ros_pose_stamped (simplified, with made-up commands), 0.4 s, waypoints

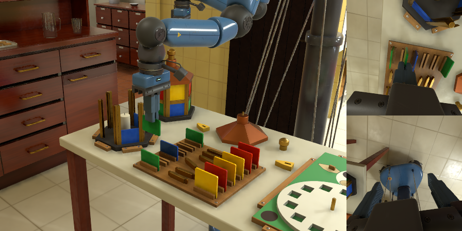R 449 -105 205, 0 0 -100, 0 -100 0, 94. L 314 613 130, 0 1 -100, -39 -92 -1, 3. Base. Camera -33 1514 526, 28 -88 -38, -95 -31 1
right_pose: {position: {x: 0.4485, y: -0.1049, z: 0.2052}, orientation: {x: 1.000, y: 0.000, z: 0.000, w: 0.000}}
right_gripper: {position: 0.0940}
left_pose: {position: {x: 0.3144, y: 0.6126, z: 0.1298}, orientation: {x: -0.979, y: 0.202, z: 0.001, w: 0.003}}
left_gripper: {position: 0.0030}
base: {forward: 0.0000, left: 0.0000, turn_left: 0.000}

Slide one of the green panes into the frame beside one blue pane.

right_pose: {position: {x: 0.4490, y: -0.1048, z: 0.2050}, orientation: {x: 1.000, y: 0.000, z: 0.000, w: 0.000}}
left_pose: {position: {x: 0.3911, y: 0.5866, z: 0.1891}, orientation: {x: -0.980, y: 0.201, z: 0.001, w: 0.001}}
left_gripper: {position: 0.0000}
base: {forward: 0.0000, left: -0.0001, turn_left: 0.000}
